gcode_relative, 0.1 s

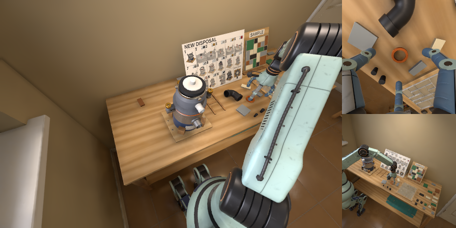R 313 -494 65, 1 1 -100, 37 -93 0, 110, tips 0 -63 146, 55 31 147, -54 31 146. Base. Camera 43 180 637, 50 -23 -83, -42 -91 0

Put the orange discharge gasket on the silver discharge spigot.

G91 G1 X0.0 Y0.0 Z0.0 A0.0 B0.0 C0.0 S110.2
